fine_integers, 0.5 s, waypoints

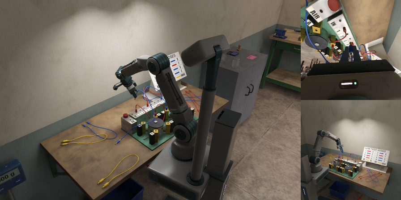R 538 -194 250, -9 -43 -90, 86 -49 14, 12. Base. Camera -320 988 1094, 45 -73 -52, -85 -53 1
53797,-19418,24976,24167,13538,-4254,1211,0,0,0

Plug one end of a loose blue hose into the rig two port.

52719,-22809,16480,23683,14187,-6942,0,-9,-5,0
